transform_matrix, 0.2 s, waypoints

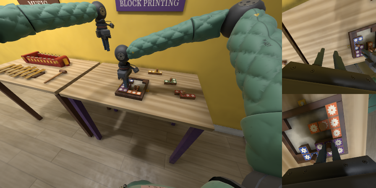R 683 28 59, -1 0 -100, -91 40 1, 17. L 916 155 232, 0 0 -100, -81 -58 0, 30. Camera 148 -9 441, 75 -9 -66, -12 -99 0
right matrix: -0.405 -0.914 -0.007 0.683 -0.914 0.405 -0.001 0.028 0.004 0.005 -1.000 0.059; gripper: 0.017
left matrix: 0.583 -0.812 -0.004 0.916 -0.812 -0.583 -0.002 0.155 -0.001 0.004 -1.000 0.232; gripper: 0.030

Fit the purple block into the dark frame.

right matrix: -0.405 -0.914 -0.006 0.683 -0.914 0.405 -0.001 0.028 0.003 0.005 -1.000 0.055; gripper: 0.000
